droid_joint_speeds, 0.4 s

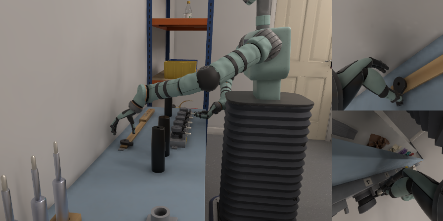R joints 24 48 -89 116 -52 -58 10, 331 -93 54, 100 4 0, -3 90 -43, 0, tips 12 40 103, 19 43 105, 4 39 104. L joints 54 46 -58 65 56 -56 68, 633 312 64, 0 0 -100, -98 -21 0, 70, tips 13 2 105, 18 -80 106, 3 -81 105. Torso joints 286. Base. Camera 285 1375 451, 14 -96 -25, -99 -15 1

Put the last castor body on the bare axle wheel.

[0.00, 0.00, 0.00, 0.00, 0.00, 0.00, 0.00, 1.00, -0.002, -0.003, 0.002, 0.000, 0.000, 0.000, 0.001, 0.004, 0.000, 0.00, -0.01, 0.00, -0.02, 0.00, 0.01, -0.01, 0.13, 0.000, 0.000, 0.000, 0.000, 0.000, 0.000, 0.000, 0.000, 0.000, 0.000, 0.001, 0.000, 0.000]
